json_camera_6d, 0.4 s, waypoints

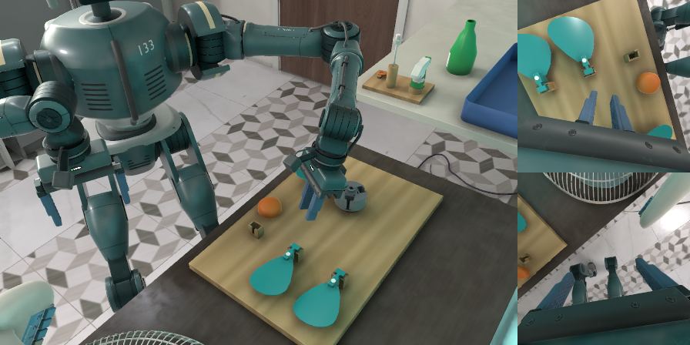R -299 61 818, 4 77 64, -90 30 -30, 110. L 103 76 949, -21 80 56, -30 -60 74, 25. Base. Camera 779, -4 -77 -64
{"right": {"position": [-0.299, 0.061, 0.818], "rotation": [0.425, 0.568, -0.705, -0.904, 0.301, -0.302], "gripper": 0.110}, "left": {"position": [0.103, 0.076, 0.949], "rotation": [-0.930, 0.009, -0.367, -0.299, -0.599, 0.743], "gripper": 0.025}, "base": [0.000, 0.000, 0.000]}

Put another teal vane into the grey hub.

{"right": {"position": [-0.299, 0.061, 0.818], "rotation": [0.425, 0.567, -0.706, -0.904, 0.301, -0.302], "gripper": 0.110}, "left": {"position": [0.067, 0.119, 0.909], "rotation": [-0.674, 0.265, -0.690, -0.725, -0.417, 0.548], "gripper": 0.025}, "base": [0.000, 0.000, 0.000]}
